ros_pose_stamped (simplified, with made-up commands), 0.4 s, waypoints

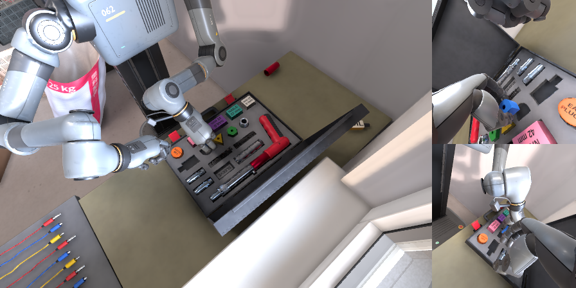R 452 -209 170, 1 0 -100, -10 100 0, 40, tips 17 18 124, 26 75 125, 6 75 124, -13 40 66. L 466 -40 76, 0 27 -96, -100 0 0, 22, tips 17 -26 123, 25 -66 125, 6 -64 124, -14 -42 56. Base. Camera 793 -199 758, -39 24 -89, 63 77 -7
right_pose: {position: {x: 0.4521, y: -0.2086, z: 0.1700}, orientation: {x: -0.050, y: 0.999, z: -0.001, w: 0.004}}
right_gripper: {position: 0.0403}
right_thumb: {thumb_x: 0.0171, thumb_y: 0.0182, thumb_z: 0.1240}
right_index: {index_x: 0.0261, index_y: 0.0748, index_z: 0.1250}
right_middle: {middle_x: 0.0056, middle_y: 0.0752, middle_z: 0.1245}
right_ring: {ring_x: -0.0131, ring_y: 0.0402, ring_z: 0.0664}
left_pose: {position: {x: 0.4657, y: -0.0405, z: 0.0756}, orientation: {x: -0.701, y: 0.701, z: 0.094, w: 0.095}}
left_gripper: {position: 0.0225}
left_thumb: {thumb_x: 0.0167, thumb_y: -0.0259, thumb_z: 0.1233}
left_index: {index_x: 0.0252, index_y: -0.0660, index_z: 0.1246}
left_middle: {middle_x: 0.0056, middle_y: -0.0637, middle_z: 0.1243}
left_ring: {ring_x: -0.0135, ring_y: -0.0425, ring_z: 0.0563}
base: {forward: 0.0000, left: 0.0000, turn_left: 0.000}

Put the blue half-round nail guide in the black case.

right_pose: {position: {x: 0.4523, y: -0.2080, z: 0.1700}, orientation: {x: -0.050, y: 0.999, z: -0.001, w: 0.003}}
right_gripper: {position: 0.0404}
right_thumb: {thumb_x: 0.0172, thumb_y: 0.0180, thumb_z: 0.1240}
right_index: {index_x: 0.0262, index_y: 0.0748, index_z: 0.1250}
right_middle: {middle_x: 0.0056, middle_y: 0.0752, middle_z: 0.1244}
right_ring: {ring_x: -0.0132, ring_y: 0.0402, ring_z: 0.0665}
left_pose: {position: {x: 0.4644, y: -0.0434, z: 0.0538}, orientation: {x: -0.704, y: 0.698, z: 0.096, w: 0.091}}
left_gripper: {position: 0.0079}
left_thumb: {thumb_x: 0.0186, thumb_y: -0.0401, thumb_z: 0.1196}
left_index: {index_x: 0.0243, index_y: -0.0573, index_z: 0.1221}
left_middle: {middle_x: 0.0056, middle_y: -0.0581, middle_z: 0.1224}
left_ring: {ring_x: -0.0134, ring_y: -0.0422, ring_z: 0.0565}
